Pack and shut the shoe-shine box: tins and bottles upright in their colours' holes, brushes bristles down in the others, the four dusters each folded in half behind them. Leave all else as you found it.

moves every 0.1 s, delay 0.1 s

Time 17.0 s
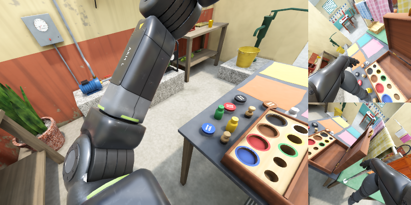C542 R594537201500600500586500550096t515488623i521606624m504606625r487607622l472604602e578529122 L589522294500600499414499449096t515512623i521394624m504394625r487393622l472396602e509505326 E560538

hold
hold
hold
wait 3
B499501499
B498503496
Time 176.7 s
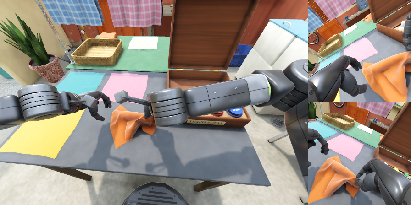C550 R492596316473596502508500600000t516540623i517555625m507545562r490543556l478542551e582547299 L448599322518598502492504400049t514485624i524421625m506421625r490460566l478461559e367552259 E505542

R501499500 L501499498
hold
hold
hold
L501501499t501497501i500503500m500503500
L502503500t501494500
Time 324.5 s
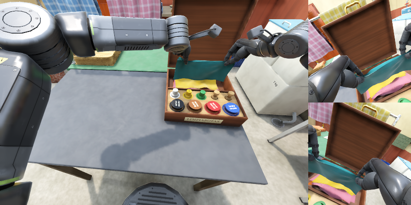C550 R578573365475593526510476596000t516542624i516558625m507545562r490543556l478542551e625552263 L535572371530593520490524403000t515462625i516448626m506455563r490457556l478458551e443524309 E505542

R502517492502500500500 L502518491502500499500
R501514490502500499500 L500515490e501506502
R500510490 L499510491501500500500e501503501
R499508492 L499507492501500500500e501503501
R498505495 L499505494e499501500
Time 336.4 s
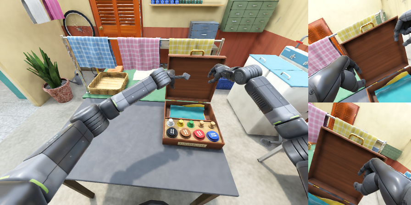C543 R581591401478587543510458590012t515527624i515566625m506543574r490540566l479539559e608581285 L526597394532589532488537408010t515471624i515436625m506457574r490460566l479461559e442583315 E505542

R492480501505501498500 L466500472499502500500
R491478501505501499500 L465501473499502500500
R491477501506501498500 L465503473499502500500
R491477503506501498500 L466504474498503500500
R490476505506500498500 L464506474498504501500
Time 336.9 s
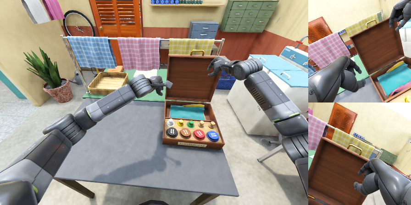C543 R577580403481584551510449586012t515527624i515566625m506543574r490540566l479539559e607580287 L508599380533590529485535408010t515471624i515436625m506457574r490460566l479461559e421589309 E505542

R490477506506501498500 L465507475498504501500
R489477508506501498500 L465508476498503500500
R489478510506501498500 L464508476498503500500
R490479511506501498500 L464508476498503500500
R491482513505501498500 L465508475498503500500
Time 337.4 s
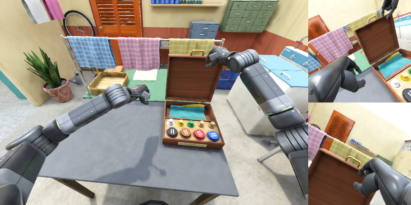C543 R573568407485578560509440580012t515527624i515566625m506543574r490540566l478539559e603577291 L490603366534591525479533408010t515471624i515436625m506457574r490460566l479461559e400591298 E505542

R491482513505501498500 L466508475498503501500
R492484513504501499500 L466508476498503501500
R492486512504501499500 L466508476498503500500
R493488511504501499500 L466508475498503500500
R494488509503501499500 L466507476498504501500
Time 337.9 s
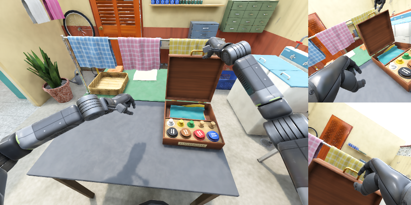C543 R568560415488573567508434574012t515527624i515566625m506543574r490540566l479539559e596573297 L471608353534592520474530408010t515471624i515436625m506457574r490460566l479461559e381586281 E505542

R496489507503501499500 L469507478
R496492506503500499500 L473506480499502500500
R498493506 L477505482499502500500
R499494505502500500500 L481504486499502500500
R499495503 L487503489499502500500
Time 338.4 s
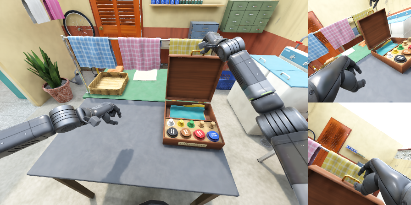C543 R566555420490570570508430571012t515527624i515566625m506543574r490540566l479539559e591570301 L455612342534592516470528409010t515471624i515436625m506457574r490460566l479461559e369573263 E505542

R500497501501501500500 L491502492
R500497500 L495500495
L499499498
hold
hold
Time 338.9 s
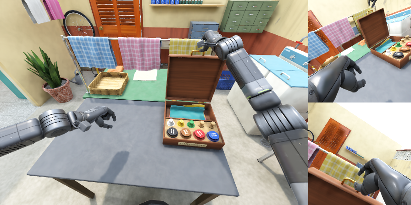C543 R565554422490569571508429570012t515527624i515566625m506543574r490540566l479539559e590569302 L450613339535593515468527409010t515471624i515436625m506457574r490460566l479461559e366567258 E505542

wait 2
R503499498 L502499499
hold
L502499499
R501499498
hold
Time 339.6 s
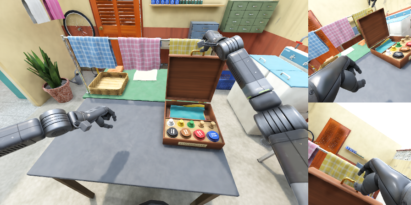C543 R565554422490569572508429570012t515527624i515566625m506543574r490540566l479539559e590570302 L450613339535593515468527409010t515471624i515436625m506457574r490460566l479461559e366568259 E505542

Rt500501500i500499500
R501500500t500504499i500496499r500500499
R501502502t500501500i499499500r500500499
R501505505t501506499i501495499m500500499
R500507507t501512497i502488497m500500497r500500497l501501498
R499509509t500499501i500501501m500500501r500500501l501500500
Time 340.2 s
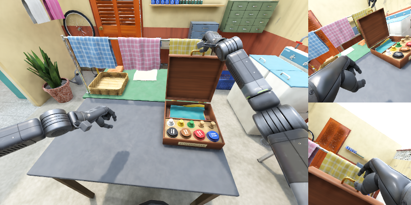C543 R566555423491569571508429570008t515530624i515564625m507543574r490540565l479539559e589570302 L450613339535593515468527409010t515471624i515436625m506457574r490460566l479461559e366568259 E505542

R499510511i499505501m500500501l500500501
R500510511r500500502
R500509509
R500506506
R500504504
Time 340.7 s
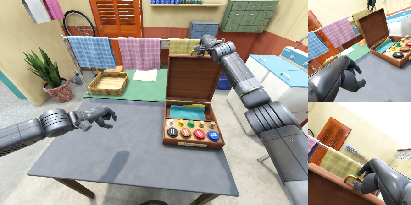C543 R565561429490569571508429570009t515530625i515564625m507543574r490540566l478539560e584568304 L450614339535593515468527409010t515471624i515436625m506457574r490460566l479461559e366568259 E505542

hold
R501500500
hold
hold
Rt500503500
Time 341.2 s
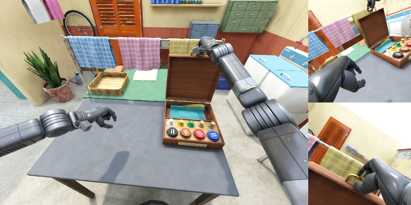C543 R565562431490569571508429570009t515529625i515564625m507543574r490540566l478539560e582568305 L450613339535593515468527409010t515471624i515436625m506457574r490460566l479461559e366568259 E505542

Rt500507500i500497501
hold
Rt500506500i500495500
Rt500506500i501493500
Rt500506500i501493500
Rt500500499i501494499
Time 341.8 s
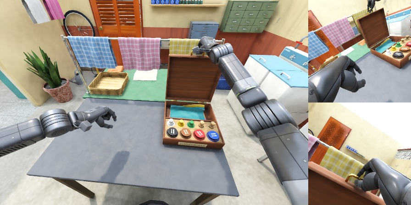C543 R565562431490569571508429570000t515537625i516559626m507543574r490540566l478539560e582568305 L450613339535593515468527409010t515471624i515436625m506457574r490460566l479461559e366568259 E505542

Rt500506498i500494499
Rt501516494i502487495m500500498r500500498l501500498
Rt503525490i504479490m500500497r500500497l501500497
Rt503529487i505476487m500500497r500500497
Rt503528488m500500497r500500497l501500497
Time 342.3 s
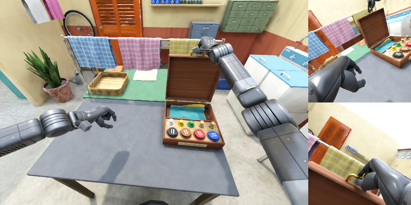C543 R565563431491569571508429570000t515540624i516553625m507543572r490540564l479539558e582568305 L450614339535593515468527409010t515471624i515436625m506457574r490460566l479461559e366568259 E505542

Ri504479489m500500497r500500497
R501495497t503526489i504481491m500500497r500500497l501500498
Rm500500497r500500497l500500498
hold
Rt503526488m500500497r500501497l500500498
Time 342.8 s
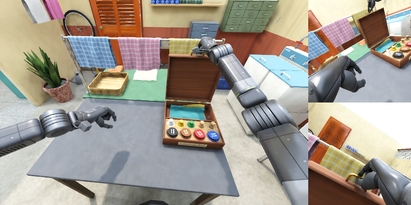C543 R565563431491569571508429570000t515541624i517551624m507544568r490540560l479539554e582568305 L450613339535593515468527409010t515471624i515436625m506457574r490460566l479461559e366568258 E505542

R501496496
R500497494
R500498491m500501498r499501499l500501499
R500497486
R499497481
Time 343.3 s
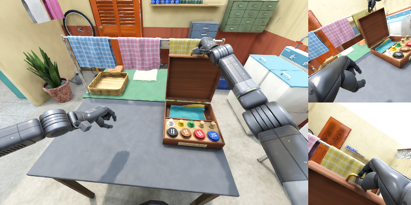C543 R564563429490569572508429570000t515541624i517551624m507544564r490541557l479539552e583570304 L450613339535593515468527409010t515471624i515436625m506457574r490460566l479461559e366567258 E505542

R498497477i504480490r500501499l500501499e517512490
R498497473e519513488
R498498470501499499500e519516486
R498498469e518515486
R498499469500500500500e516514486
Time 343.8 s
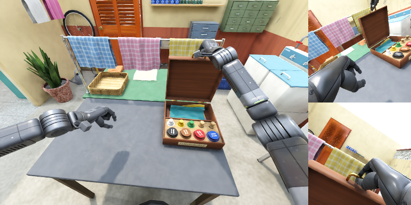C543 R563563417491569572508428569000t515542624i517551624m507545563r490542556l478541551e592578298 L450613339535593515468527409010t515471624i515436625m506457574r490460566l479461559e366568258 E505542

R498500471e514512486
R498500474
R499500477
R499500482501499500500
R500499488
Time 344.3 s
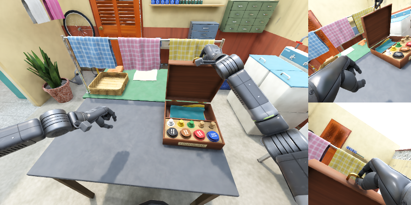C543 R562564404491568572508428569000t515542624i517551624m507545563r490542556l478541551e599585291 L450614339535593515468527409010t515471624i515436625m506457574r490460566l479461559e366568258 E505542

R500498493500500500500
hold
Rt504526488r500501499l500501500
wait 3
R500496497
R500495497
hold
hold
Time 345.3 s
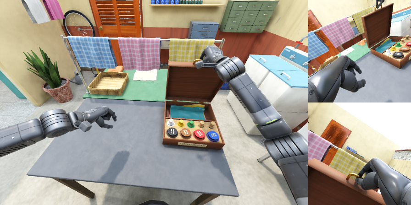C543 R561565401491568573507428569000t515542624i517551624m507545563r490543556l478542551e600586289 L450614339535593515468527409010t515471624i515436625m506457574r490460566l479461559e366568258 E505542

R500496494
R500497489
R499499483
R499500478
R498502474
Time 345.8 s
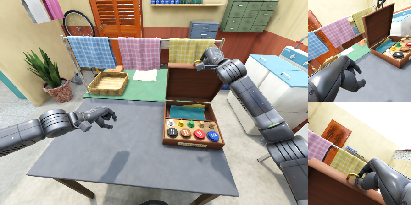C543 R561566397491568573507428569000t515542624i517551624m507545563r490543556l478542551e602588287 L450614339535593515468527409010t515471624i515436625m506457574r490460566l479461559e366568258 E505542

R498504471501500500500
R497506468
R497508466e513510481
R497510465e513509480
R497512465501500500500t505526488i504481491e511511478
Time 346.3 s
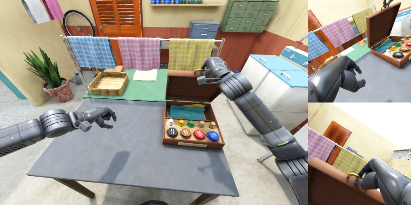C543 R559571382491567574507427568000t515542624i517551624m507545563r490543556l478542551e607594278 L450614339535593515468527409010t515471624i515436625m506457574r490460566l479461559e366567258 E505542

R497513465
R497515466
R497516467
R497518467
R497520468501500500500
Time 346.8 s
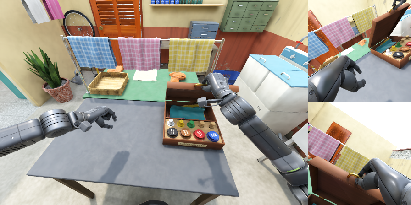C543 R557581365491566574508426567000t515542624i517551624m507545563r490543556l478542551e612601265 L450614339535593515468527409010t515471624i515436625m506457574r490460566l479461559e366568258 E505542

R497521468
R497522470
R497523471e506508472
R497524472500499499500
R498525473
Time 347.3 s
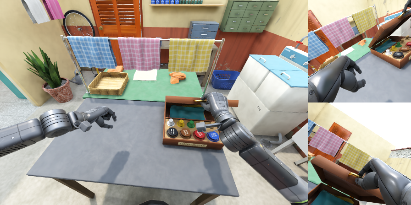C543 R556594351491565575508425566000t515542624i517551624m507545563r490543556l478542551e614608250 L450614339535593515468527409010t515471624i515436625m506457574r490460566l479461559e366568258 E505542

R498527474500500500500
R498529475501500500500
R498529477
R498529478e495507471
R498530480e494507473
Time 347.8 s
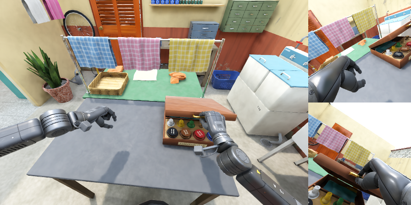C543 R555609341491564576507424565000t515543624i517552625m507545563r490543556l478542551e612614234 L450614339535593515468527409010t515471624i515436625m506457574r490460566l479461559e366568259 E505542

R498530482500500500500e492507473
R499529483
R499528485
R499528487
R499527488500500500500
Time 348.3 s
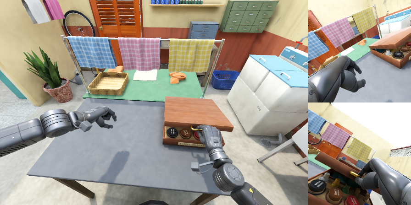C543 R554625334491564577507424564000t516543624i517552625m507545563r490543556l478542551e607618221 L450614339535593515468527409010t515471624i515436625m506457574r490460566l479461559e366568259 E505542

R499526489e489506482
R499525490
R499523491
R500521492
R500519493
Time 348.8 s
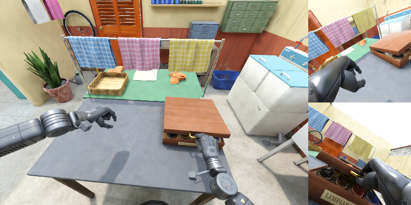C543 R554637332491563577507423563000t515544624i517552625m507545563r490543556l478542551e600622213 L450614339535593515468527409010t515471624i515436625m506457574r490460566l479461559e366568259 E505542

R500518493
R500516494t502523489
R500514495i504479490
R500512495500500500500t503523489
R500511495
